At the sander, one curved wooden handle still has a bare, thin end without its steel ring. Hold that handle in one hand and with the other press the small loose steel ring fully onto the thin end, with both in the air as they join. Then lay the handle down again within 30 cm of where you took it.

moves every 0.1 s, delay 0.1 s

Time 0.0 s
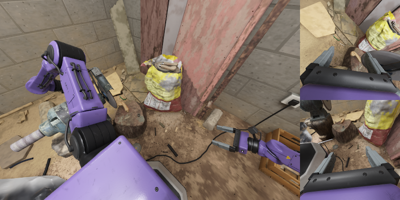C548 R590635303430546554560498580094e608551216 L381614385545561566589465471094e427538333

hold
L501495505498499499500
L502487512495497498500
L505476524490494497500
L509465534487490496500
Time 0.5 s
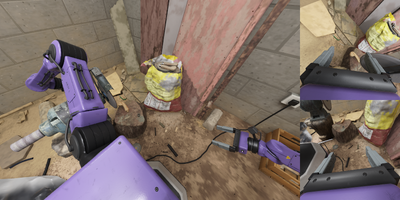C548 R590635303430546554560498580094e608551216 L382611387544562564589463475094e429538333

L513459541486487495500
L517457542487486495497
L522459542489485495500
L527461542491484496500
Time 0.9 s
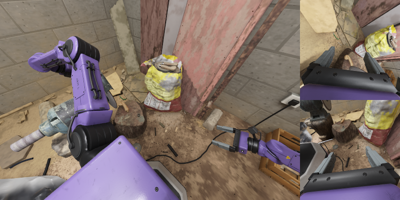C548 R590635303430546554560498580094e608551216 L388595404538572559589454499091e442537337

L533465542493484495500
L539469541495485494500
L544474540497486493500
L549480539498487492497
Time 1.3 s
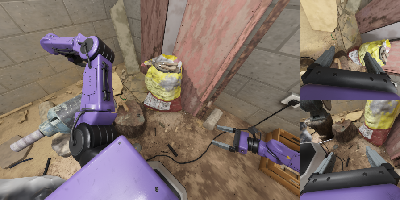C548 R590635303430546554560498580094e608551216 L400584417532574559585450518091e451538339

L553487536498487490500
L556494534498488489500
L557500531498489488500
L559506528499490487500
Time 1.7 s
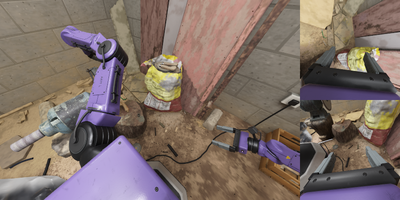C548 R590635303430546554560498580094e608551216 L422580432531572562572439534088e467541341

L559513525499490486500
L559518522498490485497
L557524518497490484500
L556529515497489482500
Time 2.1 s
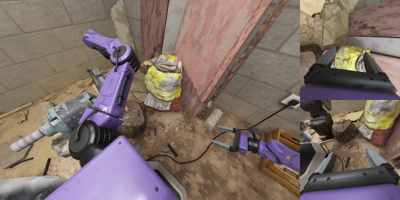C548 R590635303430546554560498580094e608551216 L441585439535568564557430543085e476545340

L553534512497489482500
L550537509497488481500
L544539506497488481500
L538540503497487481497
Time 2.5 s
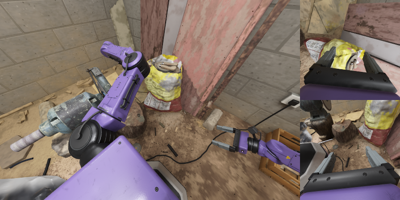C548 R590635303430546554560498580094e608551216 L461598443541562567532421553085e485550339

L531540500497487482497
L526540498497486483500
L519539496497485484500
L514538494497485484500
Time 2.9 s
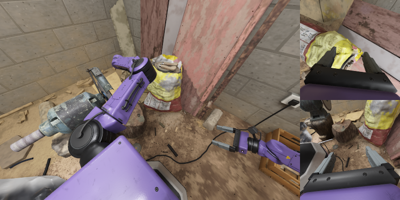C548 R590635303430546554560498580094e608551216 L472613443542555572504419559082e492555337

L508537493497484484500
L504535491497483485500e509513498
L499533490497482486500
L495532489498482486500
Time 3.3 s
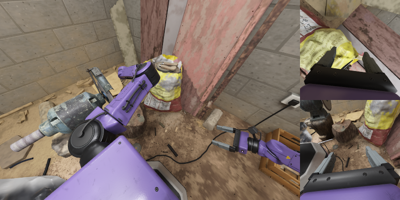C548 R590635303430546554560498580094e608551216 L475626441537550578475424560082e496559336

L492530489498482487500
L489529487498481487497
L486527486498481488497
L484526485498480489500
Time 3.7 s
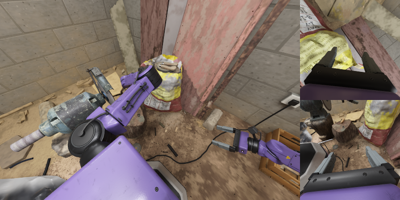C548 R590635303430546554560498580094e608551216 L472637436526547585449432553079e498562335

L483524484498480489500
L481523483499480490500
L480521482499480490500
L480520481498479490500
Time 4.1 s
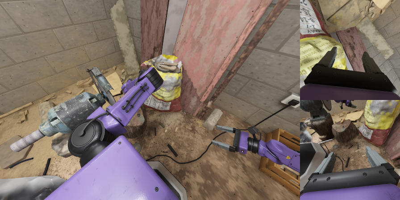C548 R590635303430546554560498580094e608551216 L465646430510546588428442538079e499564334

L480519480498479490500
L480517479498479490500
L480517478498480490500
L482515477498480490500
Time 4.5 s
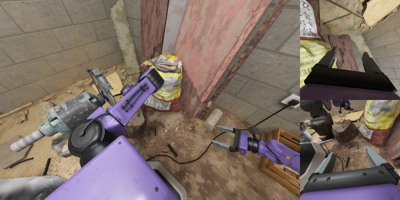C548 R590635303430546554560498580094e608551216 L457653423492548588414453518079e500565334

L483515476497480490500
L485514476497479490497
L487513476497479490500
L490513476497480489500
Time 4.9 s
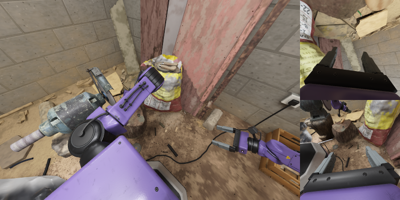C548 R590635303430546554560498580094e608551216 L451659414477553582406465496076e500563333

L492512475497480489500
L494512475497481488500
L498511476497481488500
L500510476496481488500
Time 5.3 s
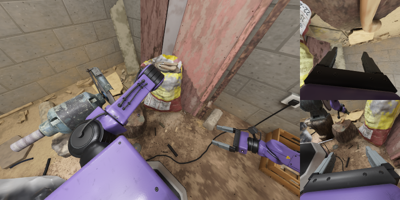C548 R590635303430546554560498580094e608551216 L448663405466560572406479473076e500560333

L504509477496481487500
L507509477496482486500
L509508479497484487500
L510506483497486489500
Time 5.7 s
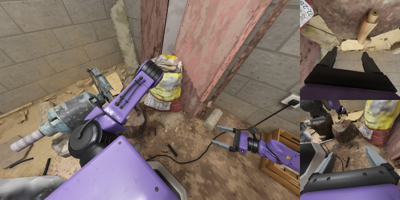C548 R590635303430546554560498580094e608551216 L450667397461569560413492452076e499556333

L508504487497489491500
L505503491498493494500
L502502495499496496500
L501501498
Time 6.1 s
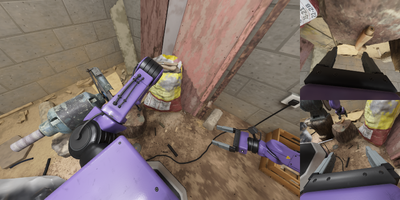C548 R590635303430546554560498580094e608551216 L452668392461575553419500441076e498552332

hold
hold
L499500500500500501494
L492505500500501500500
L484511500500501500487
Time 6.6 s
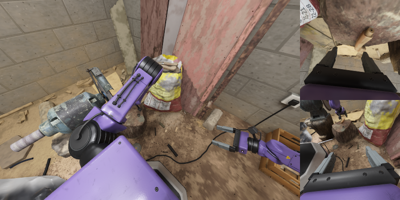C548 R590635303430546554560498580094e608551216 L453668392461575553420500441075e498552332

L475521500500501500500
L471527500500501500500
L476529502500501500500
L485527503
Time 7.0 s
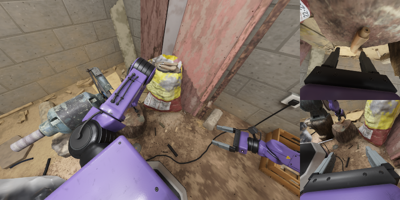C548 R590635303430546554560498580094e608551216 L445675392461575553419500442062e490557339

L494519503
L498512502
L499506501
hold
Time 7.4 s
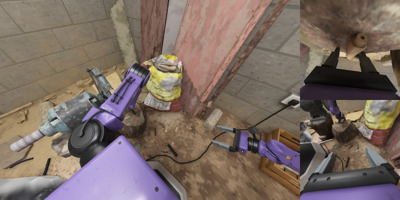C548 R590635303430546554560498580094e608551216 L441683393462575553419500442062e486564342

hold
hold
L500499499500500500460
L500499499500500500460
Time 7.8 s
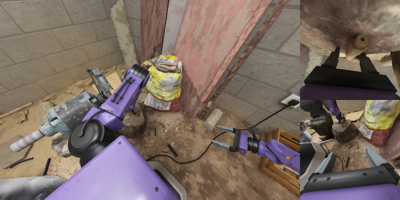C548 R590635303430546554560498580094e608551216 L441684393462575553419500442062e486565342

L500500500500500500460
L500500501500500500467
hold
L500500500
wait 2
L503493499499500499500
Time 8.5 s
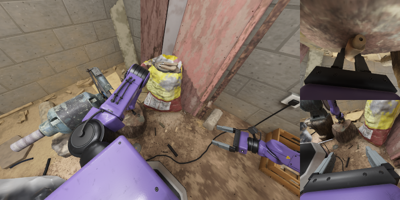C548 R590635303430546554560498580094e608551216 L441683393462575553419500442033e485564342

L507484498498500498500
L513467496496501497500
L520456493494501495500
L527454491490501492500
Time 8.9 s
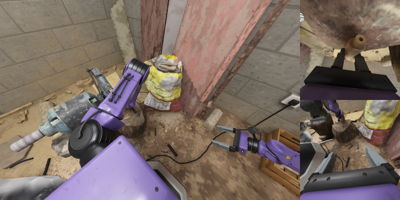C548 R590635303429546554560498580094e608551216 L444676392464578551418500443033e485558341

L533462489487501490500
L536475488485501488500
R499500501 L538487487483501487500
R491501506500501499500 L537494487483501487500
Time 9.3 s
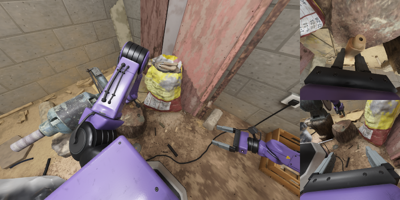C548 R590635303429546554560498580094e608551216 L456663388476589538418502443033e485540334

R482502513501503499494 L537497487483501486500
R469504522502504498500 L537498487483501486500
R459506528503506498496 L537499486482501486500
R453507532503506497500 L538498486482502486500
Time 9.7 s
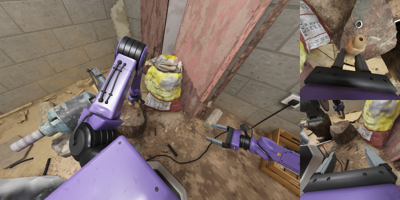C548 R582636309432547557563496578084e607551218 L469662383492598518417503444033e484536333

R452507533503507497496 L538498486483502486500
R452506533503507497500 L537497487483501486500
R451506533503507497495 L537497487483501486500
R452506534503507497500 L537496487483501486500
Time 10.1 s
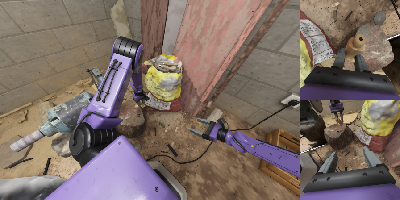C548 R564638321439547564569491572075e604554225 L483662378509600496417505444033e480536334

R451507533503507497496 L537496486483502486500
R452506533503507497500 L537495486483502486500
R452506533503507497496 L537495487483501485500
R451506534503507497500 L537494487483501485500
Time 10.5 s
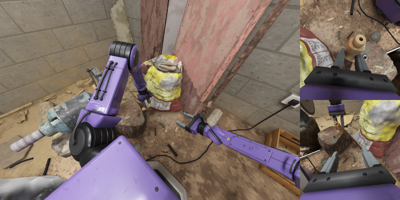C548 R547641334446546570574486566067e602563232 L496660372525593475417507445033e476539338

R451507533503507497496 L535495487483501486500
R454506533503507497500 L532495489485501488500
R456506534503508497500 L527495491487501490500
R458508537503507498500 L519496494491500492500
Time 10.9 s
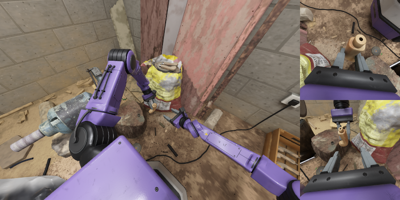C548 R529643346453546576578481560063e596587236 L509658368539581456417509444033e472547342

R460510539503506498500 L512498496494500495500
R468512538 L506499498497500497500
R476513534501502500497
R486510524
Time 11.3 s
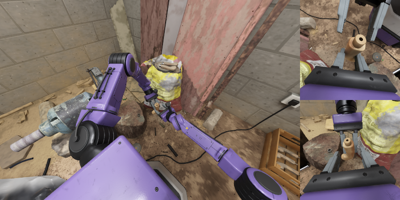C548 R515647360459545579581478555062e579599245 L513657366543575450418510444033e470551344

R493505515501501500500
hold
hold
hold
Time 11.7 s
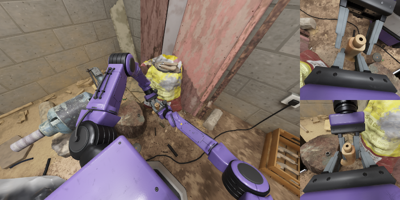C548 R512649365459545580581478554060e570598250 L513657366543575450418510444033e470551344

hold
R500500500500500500460
R500500500500500500460
R500500500500500500460
R500500500500500500490
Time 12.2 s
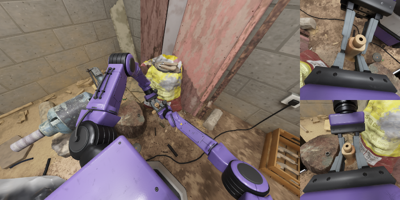C548 R512649365460545580581478554034e570598250 L513657366543575450418510444033e470551344

R500500500500500500490
R500500500500500500490
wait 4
L500500499500500500527
hold
hold
R500499500
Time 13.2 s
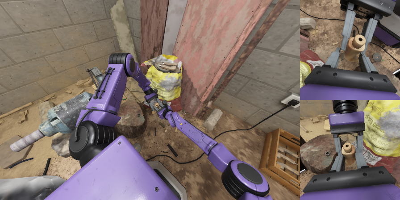C548 R512649365460545580581478554033e570598250 L513658366543575450418510444060e470551344

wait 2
L494495507
L487492515500501500503
L475492520501504501500
L466497520503507503503
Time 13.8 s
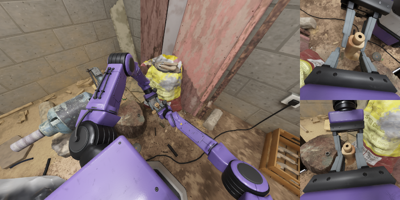C548 R512649365460545580581478554033e570598250 L511656368543575450418510444063e469551344

L460507511504512505500
L459516502505515506503
L460522495506517506500
L461523493507518506504
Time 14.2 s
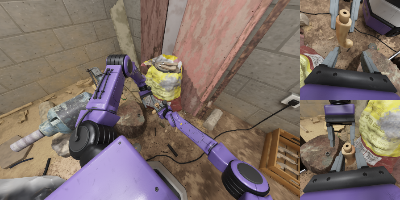C548 R512649365460545580581478554033e570598250 L498658373533579449411508456069e467554345

L461524493507518506500
L461524493506517506500
L466521494505515506500
L471517495505513505500
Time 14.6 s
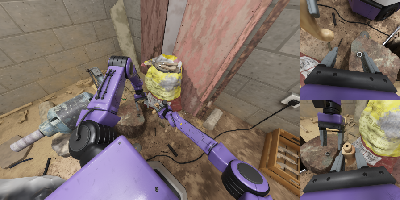C548 R512649365460545580581478554033e570598250 L483667371516585450403505477073e468555345

L480512497503509504500
L487507498502506502503
L494503499
hold
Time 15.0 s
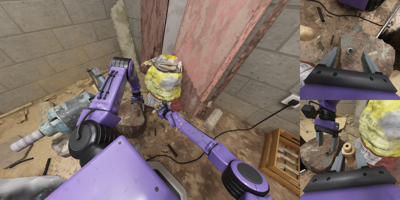C548 R512649365460545580581478554033e570598250 L475672370505588452400500490076e469557345

L499500500
hold
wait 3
L502508495500500501476
L502517490500500501471
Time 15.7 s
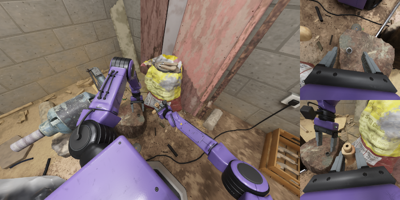C548 R512649365460545580581478554033e570598250 L474672370504588453400500491076e470557345

L502526487
L502528489e507520502
L501523493
L501515496
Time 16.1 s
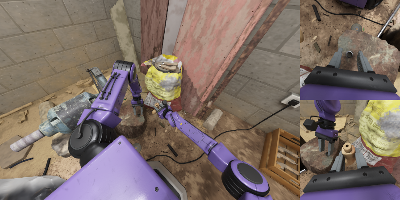C548 R512649365460545580581478554033e570598250 L475680366504588452400499491047e471562346

L500507498501500499500
hold
hold
hold
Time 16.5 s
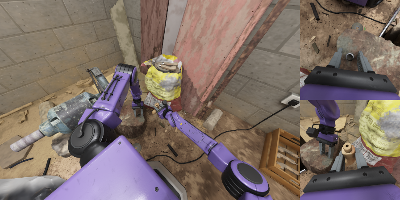C548 R512649365460545580581478554033e570598250 L475684365504588453400500491047e472565346

L500500500500500500460
L500500500500500500460
L500500500500500500471
hold
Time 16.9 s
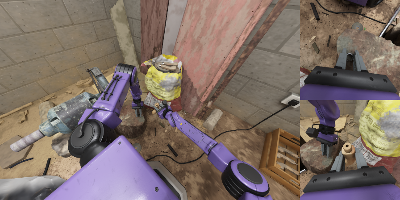C548 R512649365460545580581478554033e570598250 L475684365504588453400500491024e472565346

L500499500
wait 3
L503493500
L506483499501498500500
L513468499501495500500
L520455498502493500500
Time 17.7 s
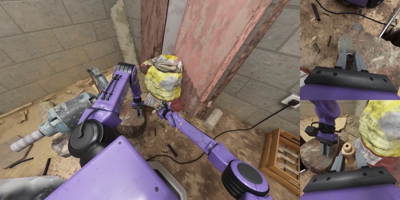C548 R512649365460545580581478554033e570598250 L476682365505588454400500491024e472562346

L527449499502490500500
L530448500503488501500
L532449501503487501500
L533449501503486500500
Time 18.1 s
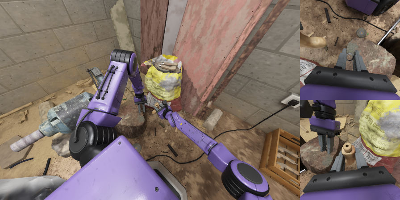C548 R512649366459545580581478554033e570598250 L484665364510590458402501479024e473546341

L533449501503486500500
L533450501503486500500
L533450501503486500500
L533451500503486499500e508469471
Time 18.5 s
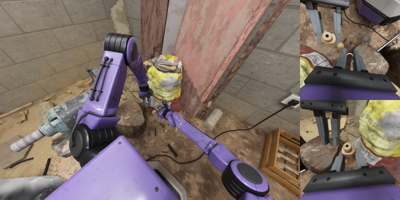C548 R512649365459545580581478554033e570598250 L497646365516592464408502462024e476531332

L534458496503487499500e510473471
L534469491503488500500
L527490487502492500500
L517507485501496500500
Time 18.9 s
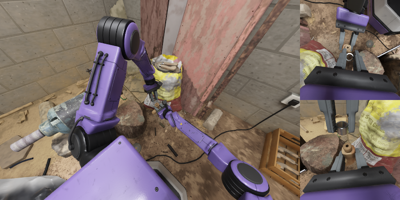C548 R512649366460545580581478554033e570598251 L509630363522593472415504447024e479520322

L509514488
L504510493
L502504496
hold
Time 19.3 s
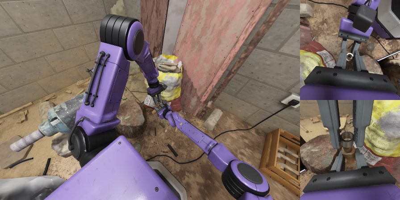C548 R512649365460545580581478554033e570598250 L514633359523594473417504444024e482520320

hold
L500500500
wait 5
L500500501
L500502503
L500503504
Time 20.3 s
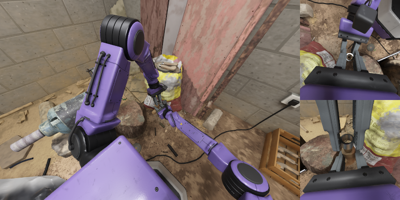C548 R512649365460545580581478554033e570598250 L514634359523594473417504444024e482520320

L500505504
L500505502
L500505501
L501504501
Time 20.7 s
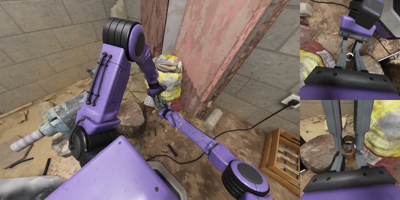C548 R512649365460545580581478554033e570598250 L514635360523594473417504444024e482521322

L501504501
L501504501
R500499500500500500500 L500499500
hold
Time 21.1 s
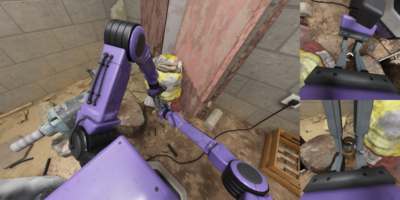C548 R512650366460545580582478554033e570598251 L514636360523593473417504444024e482522323

hold
L500500500
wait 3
L499500499
L499501498
